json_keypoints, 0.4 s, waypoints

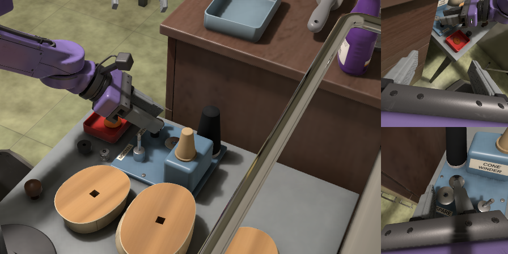R 540 155 58, 62 52 -59, 64 -77 0, 35. L 351 322 158, 58 -59 -56, -64 -76 14, 94. Camera 1088 -497 838, -42 59 -68, 78 62 6
{"right": {"points": [465.6, 92.7, 129.6, 522.2, 175.5, 58.2, 557.1, 133.7, 58.2]}, "left": {"points": [281.9, 392.8, 225.7, 314.6, 278.5, 166.4, 387.4, 364.7, 149.9]}}

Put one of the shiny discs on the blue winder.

{"right": {"points": [472.6, 61.4, 184.8, 543.5, 127.5, 113.4, 555.6, 111.5, 113.4]}, "left": {"points": [281.6, 392.6, 225.9, 314.3, 278.3, 166.7, 387.1, 364.5, 150.2]}}
